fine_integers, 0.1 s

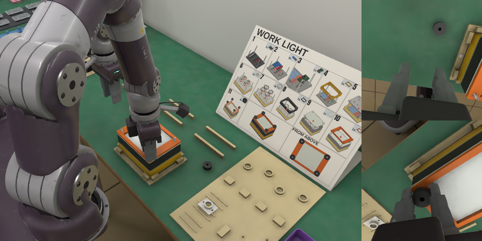R 316 -55 901, 1 1 -100, 41 91 1, 25. L 359 180 921, 0 0 -100, 1 -100 0, 34. Base. Camera -6 -555 1543, 48 56 -67, 76 -65 0
31650,-5477,90057,6492,30682,179,2456,35864,17981,92136,31395,177,44,3379,0,0,0

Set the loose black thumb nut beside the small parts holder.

31688,-5524,90172,-1519,31294,103,1566,35854,17998,92136,31397,177,51,3379,15,7,0
